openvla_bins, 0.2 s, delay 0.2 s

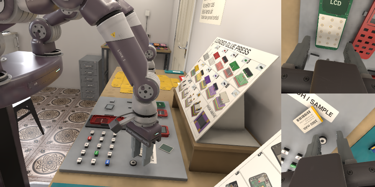R 1 188 560, -7 92 39, 68 33 -65, 34. L 25 21 935, -6 92 39, 4 39 -92, 70. Base. Camera 1274, 7 -92 -39

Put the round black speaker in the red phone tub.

117 132 131 127 135 131 92 128 128 128 128 128 128 190 128 128 128
